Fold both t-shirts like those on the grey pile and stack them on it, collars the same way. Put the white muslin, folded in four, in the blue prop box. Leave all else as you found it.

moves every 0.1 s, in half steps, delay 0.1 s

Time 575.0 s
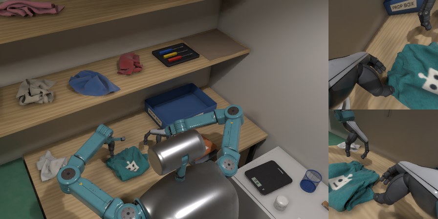C540 R491806533459586469425488565038t515520624i521573625m504574625e598746533 L441805520509597479518478404051t515486625i521420626m504420625e411757438

R503518495493502507500 L550490545490506505500e556480566
R503516495494500506500 L549494542491506504500
R499514494496500507500 L546496540493504503500
R498512496497500505500 L549502538494504501500
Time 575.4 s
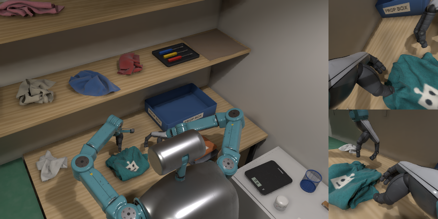C540 R491809532455582465426488566038t515520624i521573625m504574625e600752533 L451803529504596471515471406051t515486625i521420626m504420625e423753451

R498510496498500503500 L552504537497504501500
R497508498 L550506536498504499500
R496510495497500501500 L544506532
R493510496 L536508525500504500500
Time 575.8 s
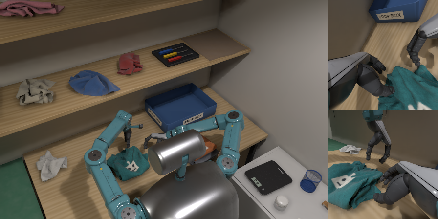C540 R490812531453580464427487567038t515520624i521573625m504574625e601755533 L462803537504595468513468406051t515486625i521420626m504420625e434754461

R493508496499500502500 L527510517500504500500
R494510494 L515514510
R494512494 L505520503
R493514493 L500528500498500499500
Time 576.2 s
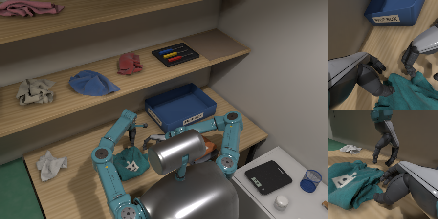C540 R489814530452580463427487567038t515520624i521573625m504574625e600758534 L467806540503595468511468406051t515486625i521420626m504420625e441755465

R492512495 L499532502
R495508497 L502522501
L500508500
hold
